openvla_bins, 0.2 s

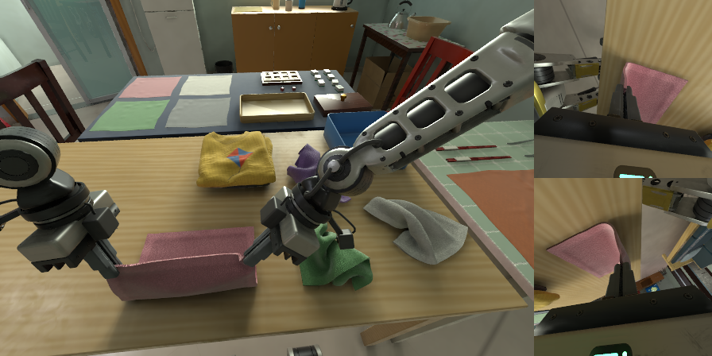R -26 135 367, -64 68 36, 8 52 -85, 2. L -261 151 358, 12 84 52, -8 -52 85, 3. Base. Head -6 46. Camera 1235, 0 -70 -72

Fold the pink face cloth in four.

127 129 137 117 131 123 0 128 130 136 117 129 127 0 128 128 128 128 128
